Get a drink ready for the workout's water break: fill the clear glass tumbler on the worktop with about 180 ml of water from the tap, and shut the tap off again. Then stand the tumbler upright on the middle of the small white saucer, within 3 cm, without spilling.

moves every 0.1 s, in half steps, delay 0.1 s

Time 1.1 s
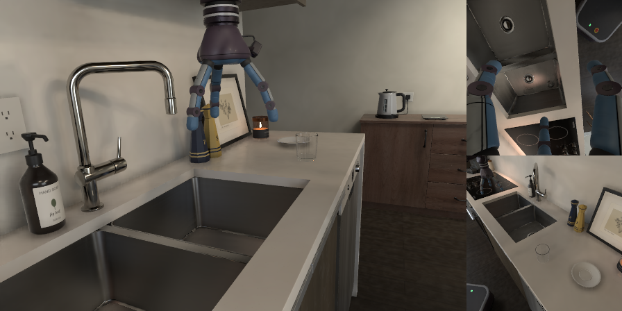C514 R497519393500600500532500405142t500418647i571541647m429541647e521457387

hold
R502500502500504500500t500505500i496498500m504498500
R504500504500510502500
R506500508498520504500t500504500i496498500m504498500
R509500514498528506500t500503500i497498500m503498500
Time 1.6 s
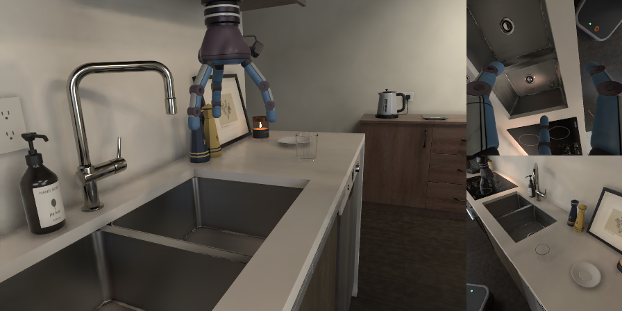C514 R497519394499600500529500404139t500423647i567539647m433539647e521457387

R513500520498536506500t500503500i497498500m503498500
R515500527498544508500t500502501i496498501m504498501
R517498531498554508500t500510502i485492503m515492503
R521498537498564510500t500501500i498499500m502499500
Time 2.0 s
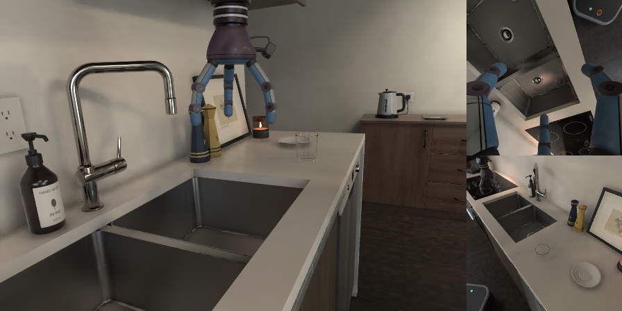C514 R499519398494600499501499400125t500428648i560535648m440535648e527457392

R522498545496570512500t500507501i490494501m510494501
R524498549496572512500t500495499i508504498m492504498
R526498551496572512500t500496499
R528496553498572512500
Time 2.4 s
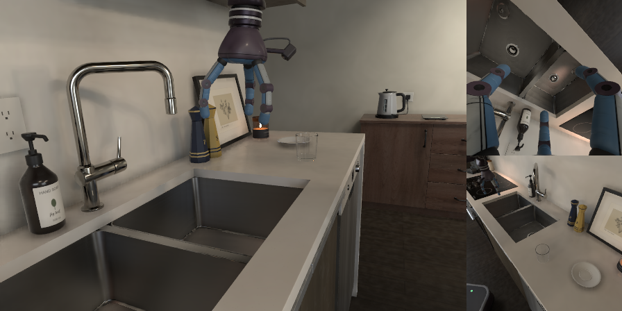C514 R503518405488599500463496407121t500429648i558534648m442534648e533457396

R528496557498572512500
R530496559496572512500
R532496561496572512500
R534496561496572512500
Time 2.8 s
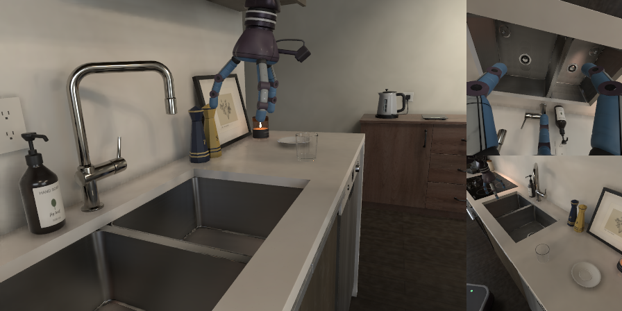C514 R508518416482598504427489433131t500426647i564537647m436537647e541457402

R536496563498572512500
R538494563495572514500
R536494561493570516500
R532494557491570518500
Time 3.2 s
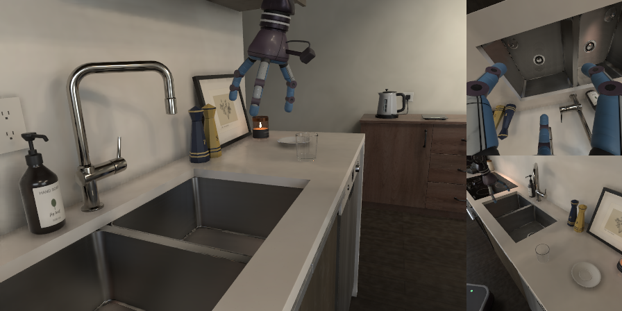C514 R514517427477597511406481472131t500426647i564537647m436537647e549457408

R528492555489568520500
R526492553487568522500
R528490555487568522500
R530490559487568522500
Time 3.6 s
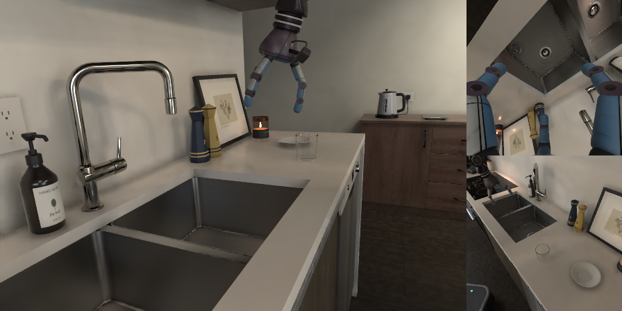C514 R520515439470594516408468520131t500426647i564537647m436537647e559457416

R532490561487568522500
R536490563487568524500
R538490563487568524500
R540490565487568524500
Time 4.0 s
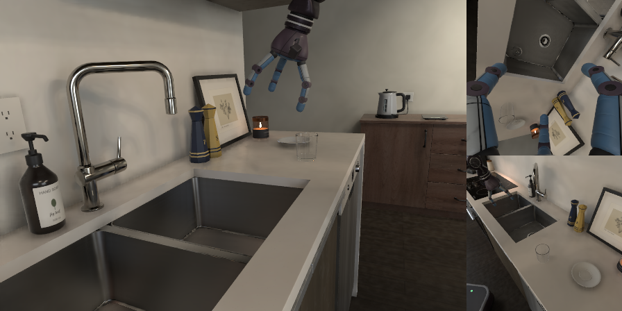C514 R525513449466592521426460554131t500426647i564537647m436537647e565457420

R544492566487568522500
R546492568487568522500
R550492568487570522500
R552492568489570524500
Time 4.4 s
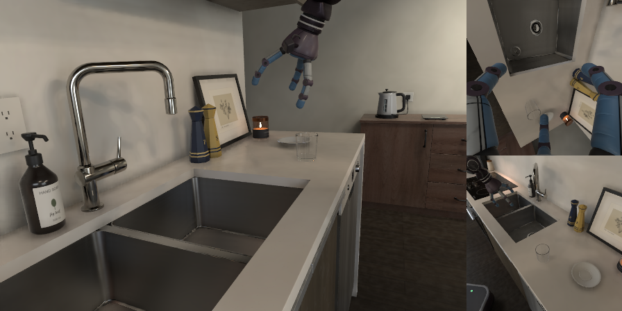C514 R534512462464589529467459585131t500426647i564537647m436537647e575457428

R550490566487568526500
R546488566487564528500
R540486563485562531500
R538484563485562535500
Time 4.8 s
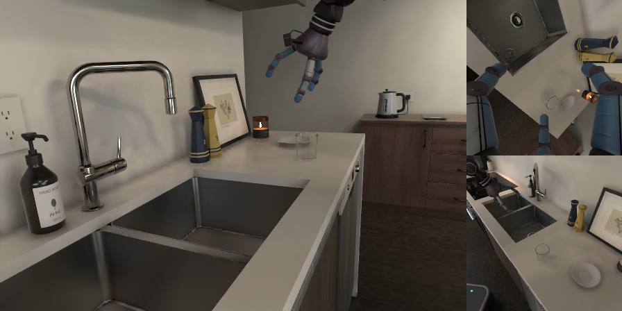C514 R542510475463585537511465593131t500426647i564537647m436537647e583457434

R538484565485562537500
R540482565487562538500
R542482568487562538500
R546482568487560536500
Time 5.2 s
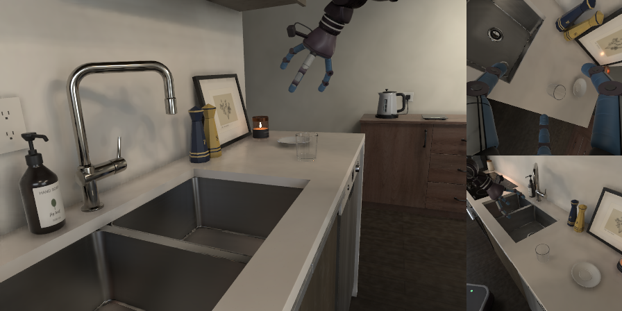C514 R548507485459581543547478585131t500426647i564537647m436537647e588457439

R550484568485560537500
R554484570485560537500
R558484570485562537500
R560486568487562536500
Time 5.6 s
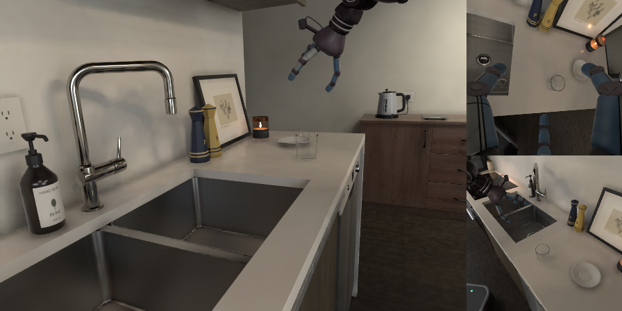C514 R557504498459576551578501562131t500426647i564537647m436537647e596457445

R558488564487558534500
R556490558489552532500
R548492548489544528500
R543494540491538524500
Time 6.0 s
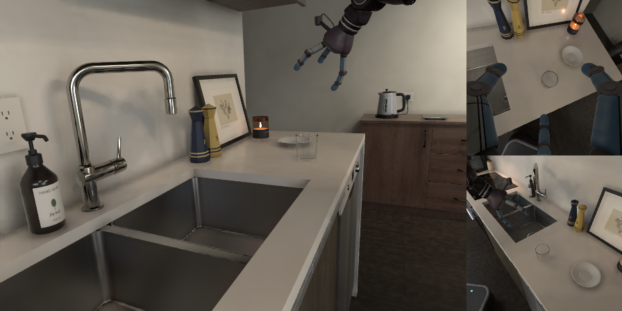C514 R568502510462572558592523531131t500426647i564537647m436537647e603457452

R533494529493530518500
R527496523496524512500
R517498515496514508500
hold
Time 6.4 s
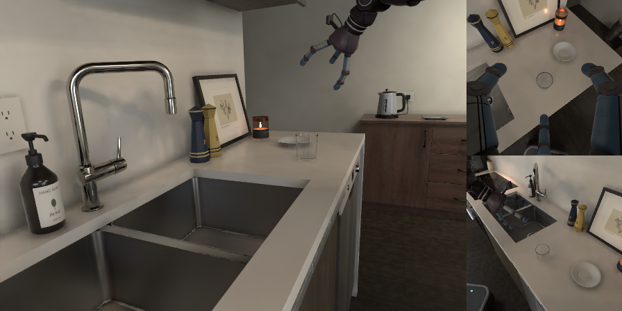C514 R574501515466571562593535511131t500426647i564537647m436537647e607457455

hold
R500498500
hold
hold
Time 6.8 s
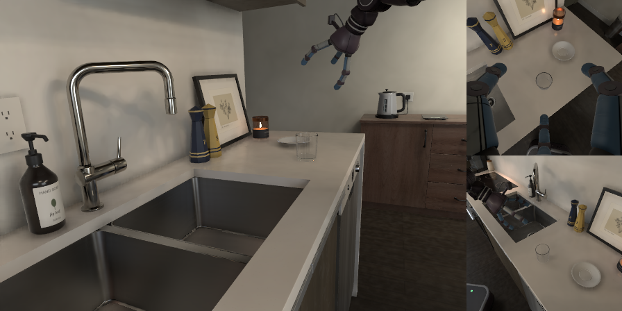C514 R575501515466571562593536511131t500426647i564537647m436537647e608457456

R500504500
R500510500e498512498
R500522500e498524498
R500534500e498536498
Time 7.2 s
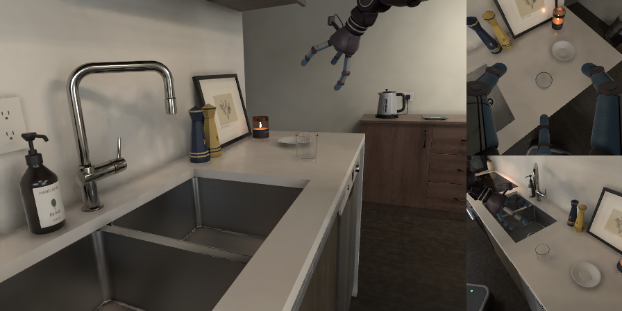C514 R575502515466571562593535511131t500426647i564537647m436537647e608459456

R500548500e498544500
R500558500e496552502
R500568500e496554506
R500566500e496554504
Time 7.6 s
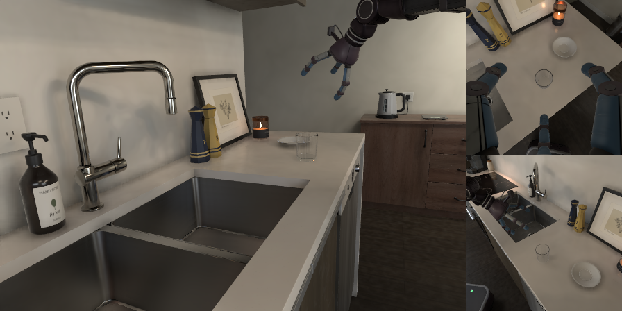C514 R575510515466571561593535511131t500426647i564537647m436537647e607465456

R500562500e496554502
R500562500e498554500
R500560500e498554500
R500560500e498554500
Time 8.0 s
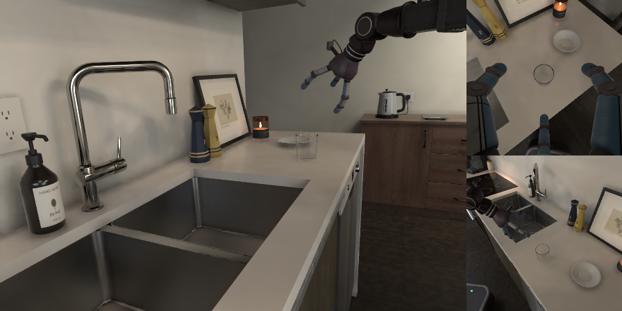C514 R575522515466572561593535510131t500426647i564537647m436537647e607478456

R500558500e498554498
R500562500e498554500
R500560500e498554500
R500560500e498554498
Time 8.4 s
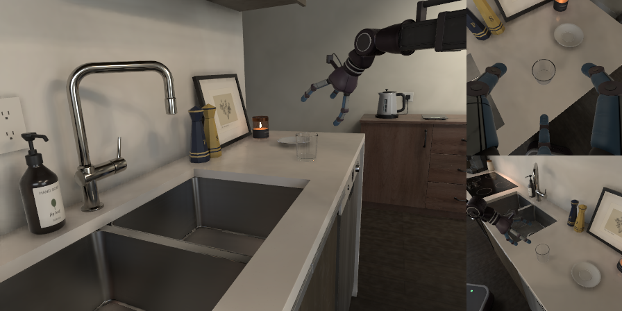C514 R575532516466572561593535510131t500426647i564537647m436537647e607488456

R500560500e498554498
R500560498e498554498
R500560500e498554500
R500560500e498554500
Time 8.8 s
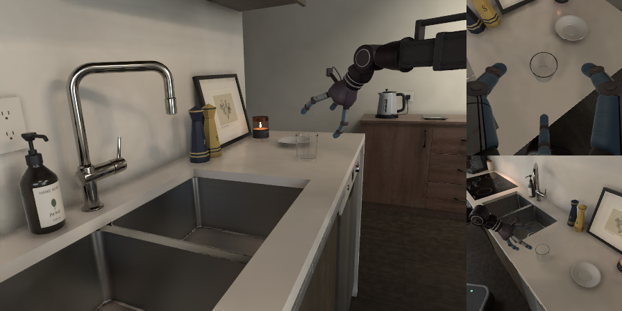C514 R575541515466572561593535510131t500426647i564537647m436537647e607495456

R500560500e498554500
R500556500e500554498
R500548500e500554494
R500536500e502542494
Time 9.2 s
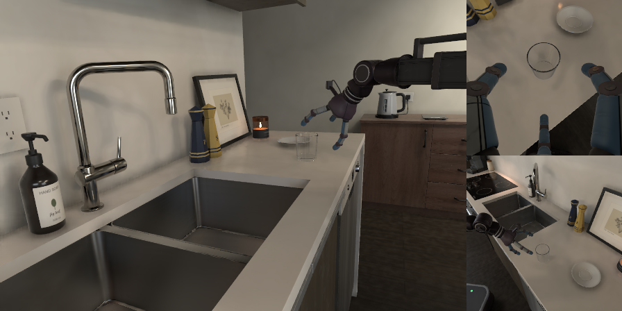C514 R575551515466572561593535510131t500426647i564537647m436537647e607505456

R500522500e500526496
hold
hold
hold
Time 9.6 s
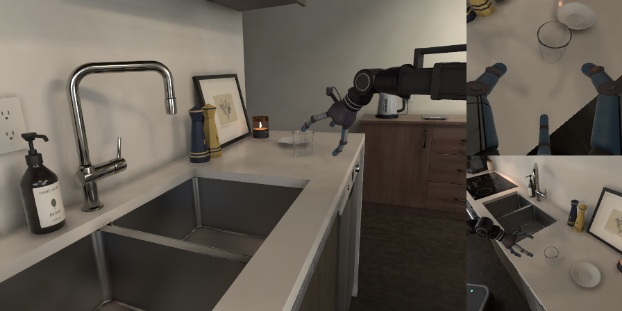C514 R575554516466571562593535511131t500426647i564537647m436537647e607511456

R495504514498502498500
R491508532496502498500
R484512555494502496500
R479516573490502496500
R477518581488502494500
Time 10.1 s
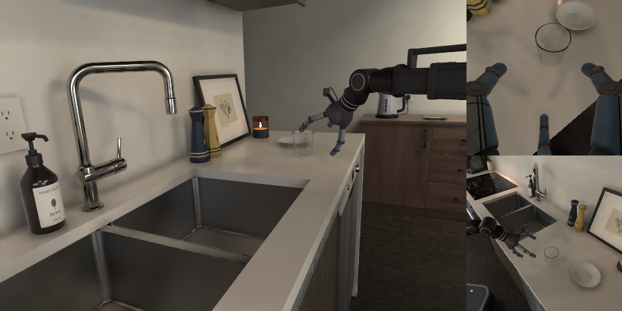C514 R573555520467573561593534509131t500426647i564537647m436537647e605511461

R475518585488502494500
R475520583486502493500
R473522581484502491500
R473524569482502491500
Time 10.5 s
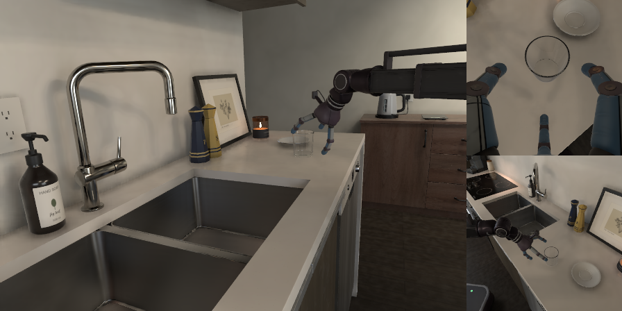C514 R568559537472579554595531505131t500426647i564537647m436537647e596511484

R476522555484502491500
R481518537486500493500
R487514526488500494500
R492508514
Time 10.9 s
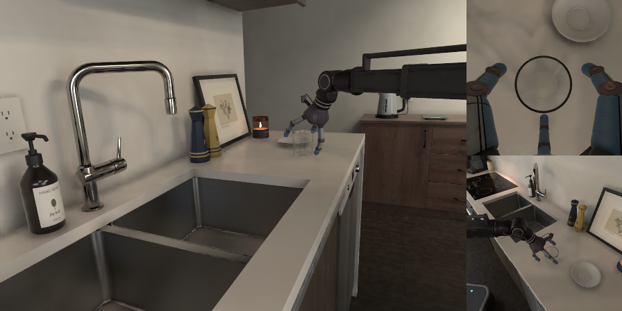C514 R565563546476585547596527502131t500426647i564537647m436537647e591511494

hold
hold
R500500500
hold
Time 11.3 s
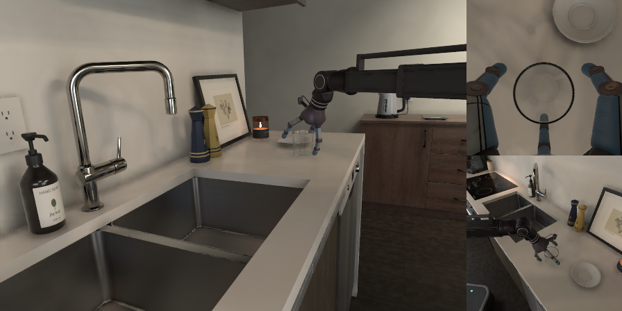C514 R564564547477587544597525501131t500426647i564537647m436537647e589511498

Rt500503500i499499500m501499500
Rt500506500i497498500m503498500
hold
Ri497498499m503498499
Ri497499499m503498499
Rt500501500i497498500m503498500
Rt500502500i495498500m505498500
Rt500503499i495497500m505498500
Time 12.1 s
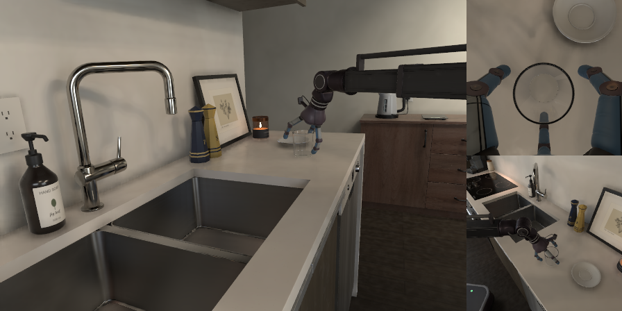C514 R564564547477587544597525501119t500432647i558534646m442533646e589511498

Rt500503500m504498500
Rt500503500i496497500m504497500
Rt500503500i495497500m505497500
Rt500503500i495497500
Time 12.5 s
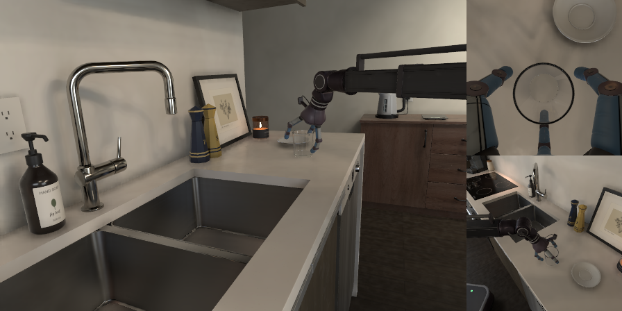C514 R564564547477587544597525501107t500436647i553530646m448530647e589511498

Rt500504500i495498500m505497500
Rt500504500i495497500m505497500
Rt500504500i495497500m505497500
Rt500504500i495497500m505497500
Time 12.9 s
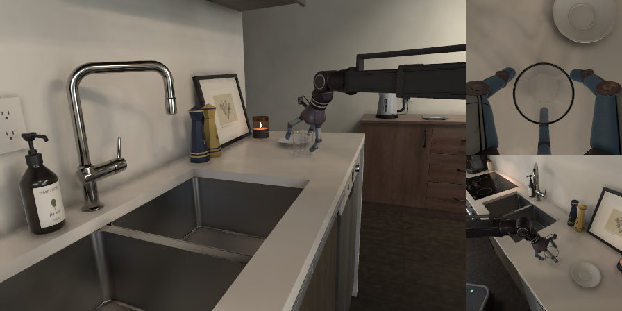C514 R564564547477587544597525501094t500442647i546526646m454526646e589511498

Rt500504500i495497500m505497500
Rt500504500i495497500m505498500
Rt500504500i496498500m500500501
Rt500504500i496498500m499500500
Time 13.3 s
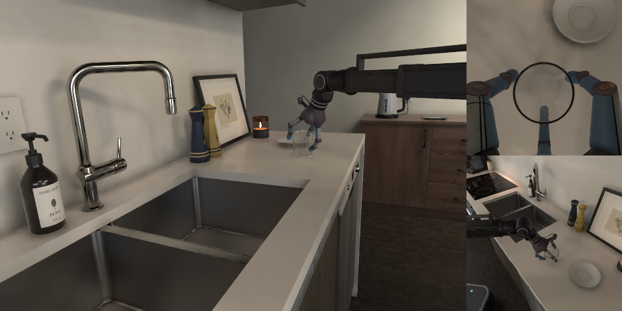C514 R564564547477587544597525501085t500446647i541524646m457525647e589511498

Rt500505500i500500501
Rt500505500i501500500
Rt500505500
Rt500505500
Rt500505499i493496499m507496499
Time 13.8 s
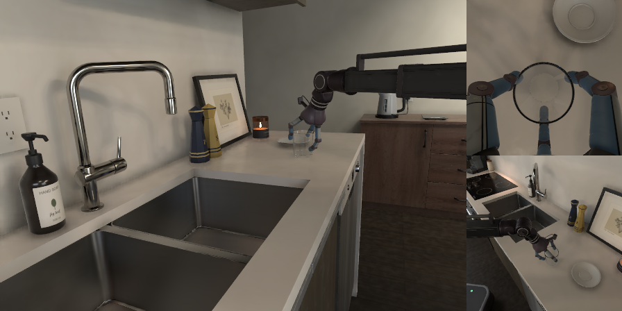C514 R564564547477587544597525501081t500453647i541523647m456525647e589511498

Rt500514498i481489496m519489497
Rt500522495i471483491m529483492
Rt500523494i470483490m530483491
hold
hold
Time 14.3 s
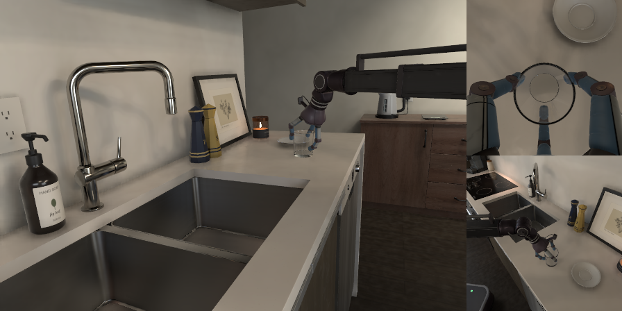C514 R564564547477587544597525501075t500456646i538523646m459523646e589511498

R500496500i471482490
R500482500e500484498
R500464500e500466498
R500452500e500454498
R500454500e500454500
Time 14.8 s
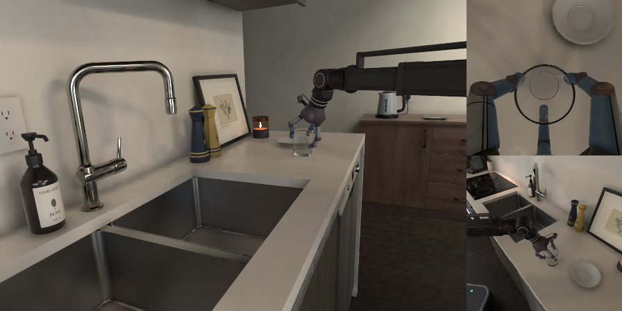C514 R564562547477587544597525501073t500456646i538523646m460522646e589508498

R500466500i472480489m528486492e500470500
Re500486500
hold
R500500498
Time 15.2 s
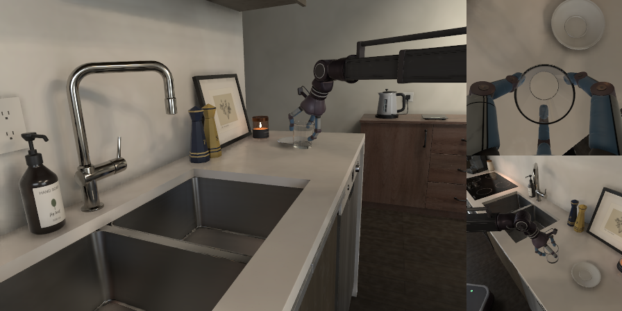C514 R564555548477587544597525501073t500456646i538523646m460522646e589502498

hold
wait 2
R500492500
R500484500t500521495i472479489m528487492e500486498
R500480500e500484500
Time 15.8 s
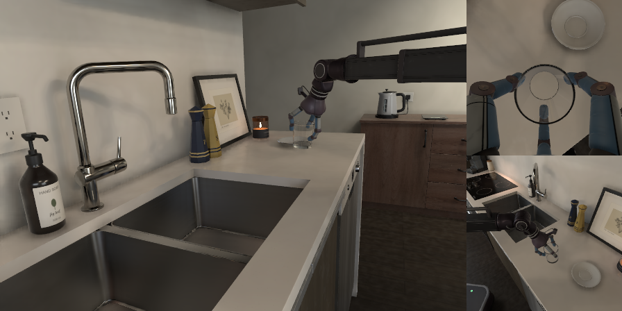C514 R564555547477587544597525501073t500456646i538523646m460522646e589502498

Re500490500
hold
hold
R490500488500498500500
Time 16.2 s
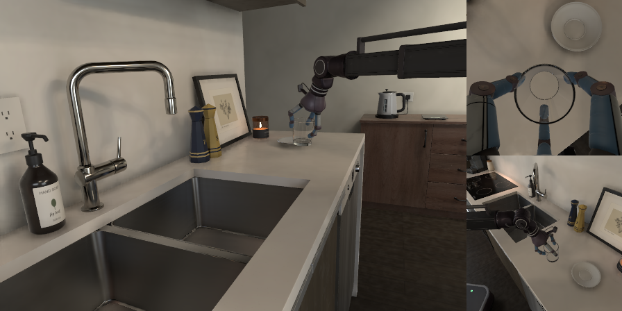C514 R564553548477587544597525501073t500456646i539522646m461523646e589499498

R477500477500496500500
R459500461500492500500
R446502448500490498500
R430502431498488498500
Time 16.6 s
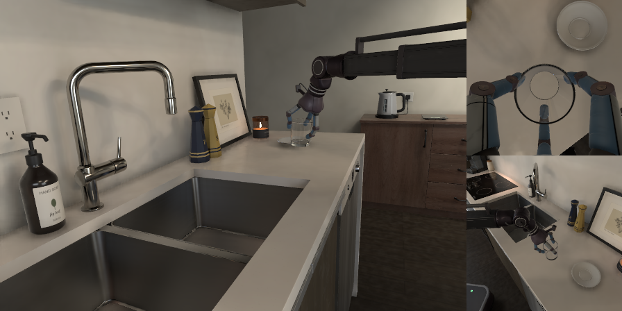C514 R560553544476587544597525503073t500456646i539522646m461523646e587499495

R419502419498486498500
R411502413498484498500
R409502411498482498500
R409502411498482498500
